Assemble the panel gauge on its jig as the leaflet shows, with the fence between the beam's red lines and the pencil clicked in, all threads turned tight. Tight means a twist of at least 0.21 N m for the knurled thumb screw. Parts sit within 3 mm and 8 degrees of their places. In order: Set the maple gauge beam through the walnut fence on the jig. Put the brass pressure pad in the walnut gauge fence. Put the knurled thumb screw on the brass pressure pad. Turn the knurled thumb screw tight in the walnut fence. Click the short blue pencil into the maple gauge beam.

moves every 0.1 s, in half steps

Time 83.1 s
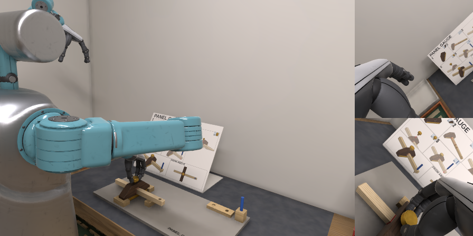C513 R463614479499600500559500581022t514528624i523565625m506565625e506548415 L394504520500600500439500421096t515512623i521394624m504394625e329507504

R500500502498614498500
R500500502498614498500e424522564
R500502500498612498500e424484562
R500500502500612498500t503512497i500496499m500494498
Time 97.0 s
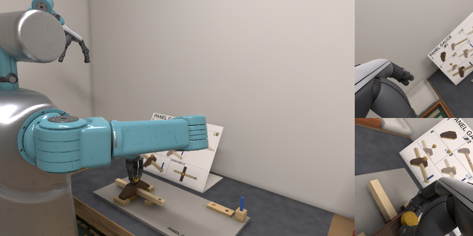C513 R463614479500600500527500596021t515527624i524562626m506564625e510546409 L394504520500600500439500421096t515512623i521394624m504394625e329507504

R500500500500520500500t503530489i498483494m499485494
R500498500500540500500
R500500500500550500500
R502500500498552500500t507529489m500484493e471510535
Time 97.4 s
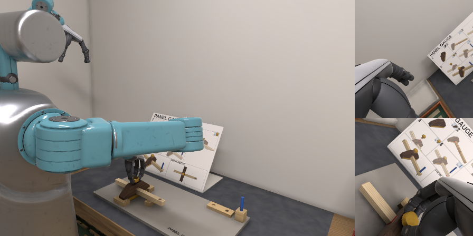C513 R463614479500600500549500587020t510527624i525560625m506564625e507548413 L394504520500600500439500421096t515512623i521394624m504394625e329507504

R502500500498552500500
R502500500500552500500
R500500498500554500500t513530489
R500500498500550498500e467512531
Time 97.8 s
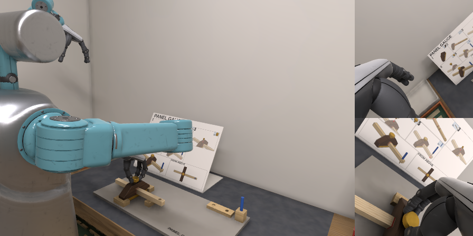C513 R463614480499600500575500566018t506528623i526558625m508565625e501551420 L394504520500600500439500421096t515512623i521394624m504394625e329507504

R502500496498532498500t517529490m497482492
R502500496
Rt520529489m498481491
hold
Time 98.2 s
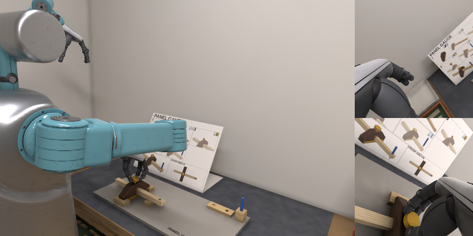C513 R463614480500600500586500552017t505529623i525557625m506566626e498552422 L394504520500600500439500421096t515512623i521394624m504394625e329507504

Rt521529489
Rt516523493i497491496m498485494
Rt506508499i498497499m498495498
Rt499500500i499500500m499500500
Rt499499500i500501500m500501500
R504502496500502500500t500498500i500502500m500501500
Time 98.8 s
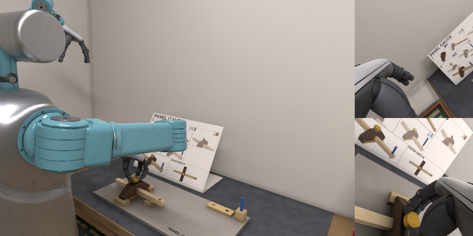C513 R463614480500600500586500551021t505527623i526559625m507568626e498552422 L394504520500600500439500421096t515512623i521394624m504394625e329507504

Rt501498500i500502500m500502500
R502500498t502495500i500507500m500505500
R500486500t506492500i499514499m500507499
R502472500t507495501i499515500m499504500
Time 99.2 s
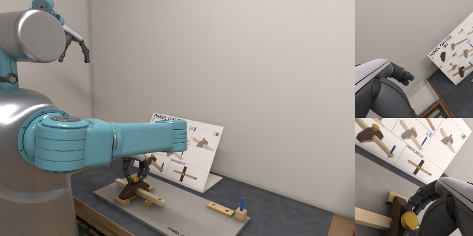C513 R463613479500600500586500551032t507523623i526566625m507572626e498552422 L394504520500600500439500421096t515512623i521394624m504394625e329507504

R508464496t507497501i498508500m499501500
R518462493i498501501
R526470491t503500500
R528478491
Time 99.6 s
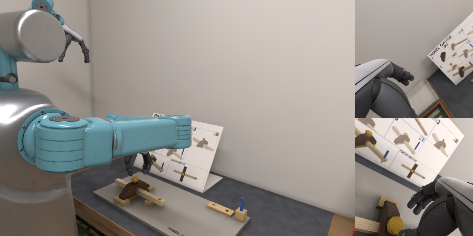C513 R466606478500600500586500551039t514520624i524574625m506573626e501548420 L394504520500600500439500421096t515512623i521394624m504394625e329507504

R518488495
hold
R500500500
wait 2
Rt500497501i499505501m500496498
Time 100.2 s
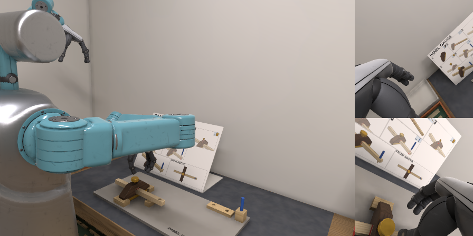C513 R469604477500600500586500551039t515520624i524574626m506573626e503547418 L394504520500600500439500421096t515512623i521394624m504394625e329507504

Rt500487502i497515502m499482487
Rt500476501i495524500m499473469
Rt500473498i493523498m500475460
Rt501480497i494518496m501487466
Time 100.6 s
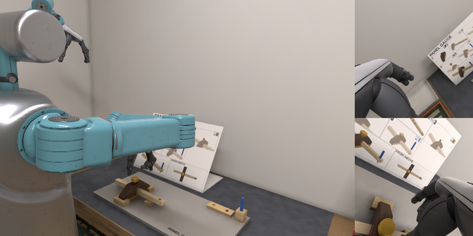C513 R469604477500600500586500551058t515499626i519596627m505546597e503547418 L394504520500600500439500421096t515512623i521394624m504394625e329507504

hold
Rm500499492
Rm500501495
hold
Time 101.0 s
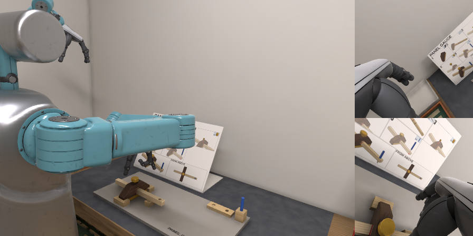C513 R469604477500600500586500551071t516488623i515605624m506542578e503547418 L394504520500600500439500421096t515512623i521394624m504394625e329507504

R504500498t500507501i500497501 L502502500t500498501i500502501m500503500
R518500495500498500500t500513501i500492501 L508514494500504498500t500496501i500505501m500505500e490502498
R536500487500496500500t500516501i500488501 L516528489498508496500t500496501m500505500e482508497
R559498480500492500500t500513500i500489500e542486449 L529546481498510492500t500494501i500506500m500505500e482520501
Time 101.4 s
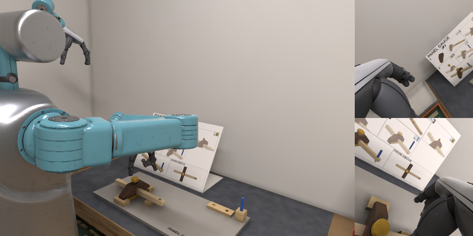C513 R473604476500600500585500552055t516500624i515597626m506544575e506546415 L396507519502600500437501423095t515509624i521399625m504398625e327508504

R579498474500490500500t500512500e550484432 L539560475496514490500t500494500i500505500m500505500e484532507
R593498471502488500500t500514500i500492499e553486418 L547572471496518490500t500495500i500505500m500505500e484536511
R597498467502486498500t500515500i500488500e549488408 L551578470496520488500t500496500i500505500m500505500e488542514
R599496465500486498500t500512500i500487500e541490407 L551582468496520488500t500495500i500505500m500505500e490544514
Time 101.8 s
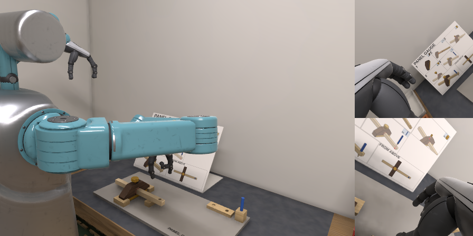C513 R492604470501600501580499559033t516516624i515585625m506544575e516543398 L406522513509600497428505431083t516502624i521405625m504404625e324516506

R599498467500488500500t500509500i500488500e533492407 L549582468496520488500t500495500i500505500m500505500e494544512
R599500467502488500500t500508500i500488500e525492411 L551582468494520488500t500495500i500505500m500505500
R601498467502488498500i500489500 L551582468494520486500t500495500i500505500m500505500
R601496467500488498500t500505499i500493499m500500499 L551582468496522486500t500495500i500505500m500505500
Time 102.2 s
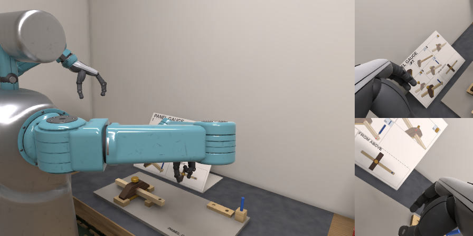C513 R510604464501600502575498566017t516525624i515572625m506544575e522542379 L416537506516598493420509441072t516497624i521411625m504409625e323524508

R599498467500486500500t499500500i500499500 L551582468496520486500t500495500i500505500m500505500
R599498467502486500500t500501499i500497499 L551582470496520488500t500496500i500505500m500505500
R599498465502488498500t501511497i502487497m500500498 L553582470496520488500t500496500i500505500m500505500
R599498465502488498500t500501500i500499500m500500501e498496452 L553582468496520488500t500496500i500505500m500505500
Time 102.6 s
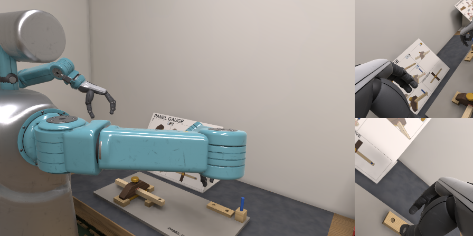C513 R535603456502600502567497574009t516530623i516564624m506544573e523542364 L429557498524596487412516455060t516491624i521418625m504416625e326532511

R597500467502488498500t500502500i500499500m500500501e497494462 L551582468496520486500t500496500i500505500m500505500
R595504469500490498500t500509498i500493498m500500498 L551582470496520486500t500496500i500505500m500505500
R587512471500492498500t500501500i500499500m500500499 L551582470496520488500t500496500i500505500m500505500e536542511
R567514478t500495501i499504501m500500501 L553582470496520488500t500496500i500505500m500505500e542542509
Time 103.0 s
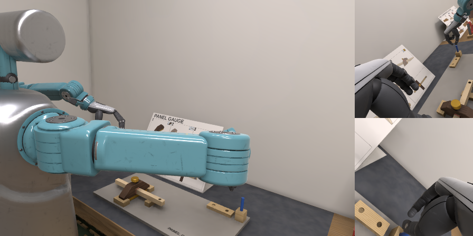C513 R555604449502600503561496579000t516537622i516557623m506544572e523542359 L440574491531593480408523468049t516487624i521424625m504422625e333541514

R547516481500498500500t499491502m500500502 L551580470496520488500t500496500i500505500m500505500
R524510491 L545570473496518488500t500496500i500505500m500505500
L537558479498514490500t500496500i500505500m500505500
L524542485498508492500t500496500i500505500m500505500
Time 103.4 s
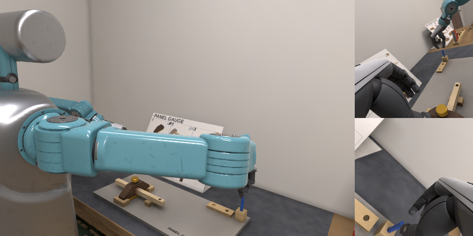C513 R561606447502600503561496579011t515528624i515565625m506544574e523543359 L450589485535590474407530480038t516482624i521430625m504428625e341551515

L514526490498506496500t500495500i500505500m500505500
L508512496t499495500i500505500m500505500
Lt499495500i500505500m500505500
Lt500495500i500505500m500505500
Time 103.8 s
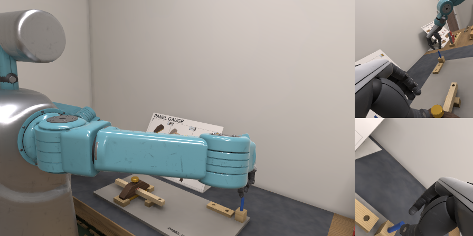C513 R561606447502600503561496579011t515528624i515565625m506544574e523543359 L452593484536589472407532483027t515477624i521436625m504434625e343554515

Lt500495500i500505500m500505500
Lt500495500i500505500m500505500
Lt500495500i500505500m500505500
Lt500495500i500505500m500505500
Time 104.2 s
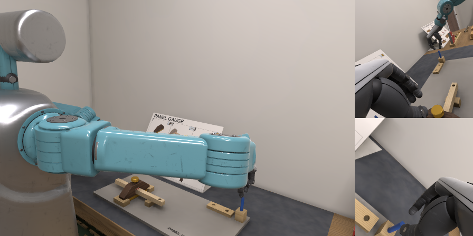C513 R561606447502600503561496579011t515528624i515565625m506544574e523543359 L452593484536589472407532482015t515471625i521442626m504440625e343554515

Lt500495500i500505500m500505500
Lt500495500i500506500m500505500
Lt500495500i500505500m500505500
Lt500494500m500505500
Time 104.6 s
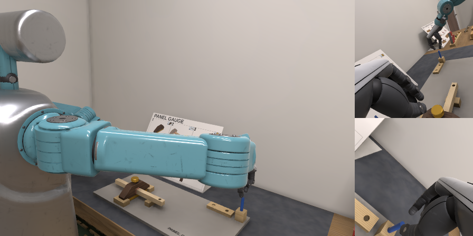C513 R561606447502600503561496579011t515528624i515565625m506544574e523543359 L452593484536589472407532482004t515465625i521448626m504446626e343554515

R500506500 Lt500494500
R500516500 Lt500494500
R500526498 Lt500497499i500502499m500501499
R500530498 Lt501490496i499507497m500503498
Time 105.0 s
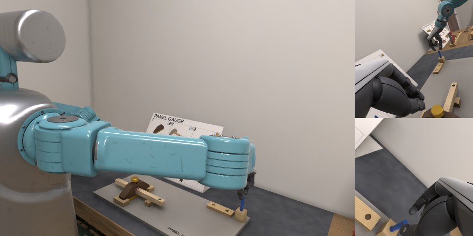C513 R561609447502600503561496579011t515528624i515565625m506544574e523544359 L452593484536589472407532482000t515460625i521449626m504450625e343554515

R500528498t500505500i500497500 Lt501486495i499510496m500504498
R500524498 Lt501492497i500505498m500502499
R502516498t500505500 Lt501497499i500503499m500500501
R500508500t500504500i500497500 Lt501498499i500502499
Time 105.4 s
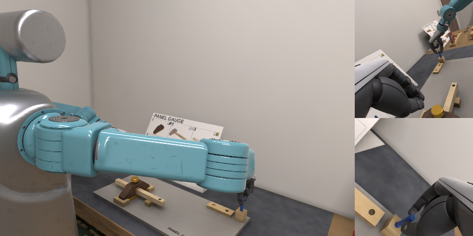C513 R561614446502600503561496579005t515533624i516562625m506544574e523546360 L452593484536589472407532482000t515459624i521449626m504451625e343554515

Rt500504500i500497500 Lt500498499
Ri500497500 Lm500500499
Rt500504500i500496500
Rt500504500
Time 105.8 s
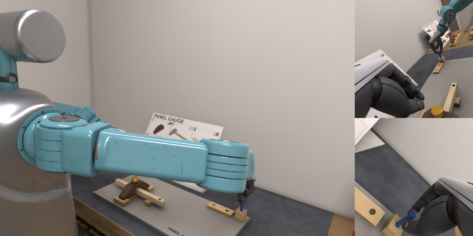C513 R561615446502600503561496579000t515536624i516559625m506544574e523546360 L452593484536589472407532482000t515459624i521449625m504451625e343554515

Rt500501500i500499500
Rt501504498i501496498m500500499
Rt501505498i501494498m500500497
R500496500t501507498i501493498 L504504498
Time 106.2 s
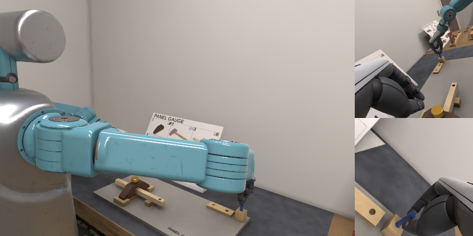C513 R561614446502600503561496579000t515537624i516558625m506544573e523546360 L452593484536589472407532482000t515459624i521449625m504450624e343554515

R500484500t500507498m500500497 L514514492
R500474500m500500497 L522524491
R500470500m500500497 L526528489
R500464500t501507498m500500497 L526528489
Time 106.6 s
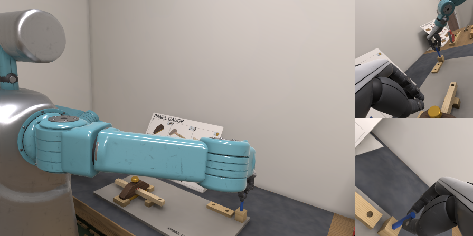C513 R561610446502600503561496579000t515537624i516558625m506544569e523544359 L456597482536589472407532482000t515459624i521449625m504450624e348557514

R500456500m500500497 L526528489i500503499
R484456501i501493498m500500497e500478494 L526526489
R456464509t501508498m500500497 L524524489t501497499
R428476514m500500497 L518520493
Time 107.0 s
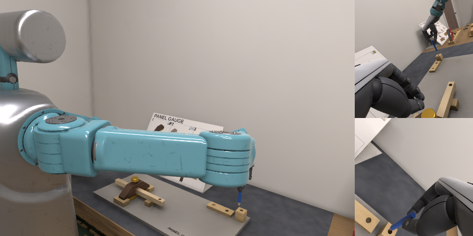C513 R557601447503600503561496579000t515537624i516558625m506544566e523541357 L462603480535589472407532482000t515459624i522449625m504450624e354562513

R407490517i501492497m500500497
R399496517t501508497m500501498 Li499503499
R395500519
R393500519t501509497m500501499
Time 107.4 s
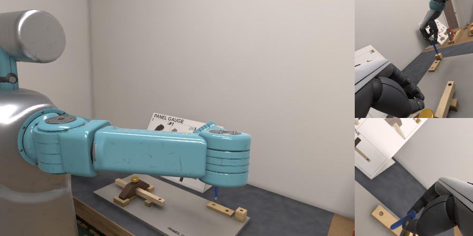C513 R536600451503600503561496579000t515538624i516557625m507545563e523541357 L463604479536589472407532482000t515459624i521449625m504450624e355563513

R393500519e503496532
R395498519e503496542
R395498519e502496550 Li500503499
R401502517 Lt500497499
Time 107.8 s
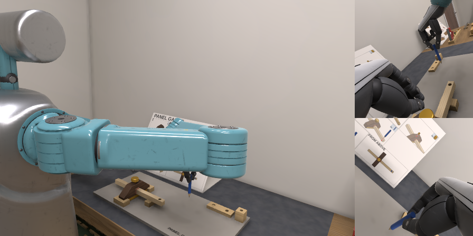C513 R513599454503600503561496579000t515538624i516557625m507545563e523540365 L463604479536589472407532482000t515459624i521449625m504450624e355564513

R413504515
R426508514
R438510512
R448512510
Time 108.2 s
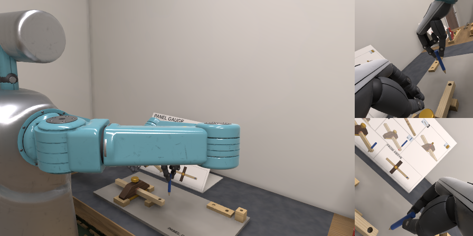C513 R497601457502600503561496579000t515538624i516558625m507545563e523542377 L463604479536589472407532482000t515459624i521449625m504450624e355564513

R458512509
R470510507e495502528
R484506503e497496516
hold
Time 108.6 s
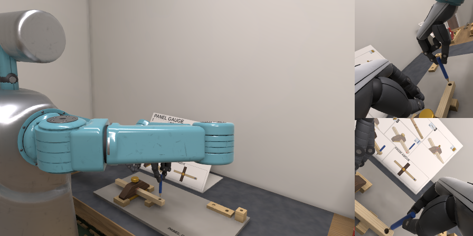C513 R490603459502600503561496579000t515538624i516558625m507545563e521542383 L463604479536589472407532482000t515459624i521449625m504450624e355564513

hold
hold
R500504496502500500500 L498512494
R500508494506500498500 L498522490
